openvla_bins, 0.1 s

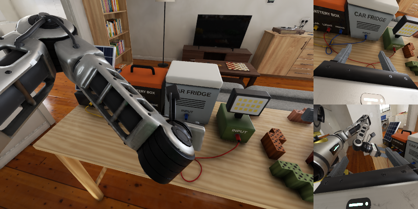R 220 50 152, -94 -16 31, 35 -55 76, 110. L 70 52 381, 28 -7 96, 94 20 -26, 80. Base. Camera 488, 0 -78 -62

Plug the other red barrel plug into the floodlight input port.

done
